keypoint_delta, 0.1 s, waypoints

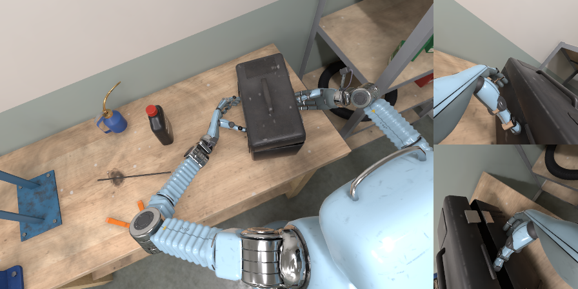R 203 862 556, -98 7 -16, -4 78 62, 85, tips 16 36 127, 25 142 126, 7 133 127, -11 134 123, -28 136 106. L -5 858 501, 94 32 14, 15 0 -99, 108, tips 16 -23 126, 25 -156 127, 7 -155 127, -11 -156 122, -28 -156 103. Camera 1832, -10 91 40, 99 11 0

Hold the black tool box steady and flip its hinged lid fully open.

R492500498502502500498488487t500508501i500491502m499500500r500503500l500504500 L509499503498500492506500493t501500500i501507503m500500500
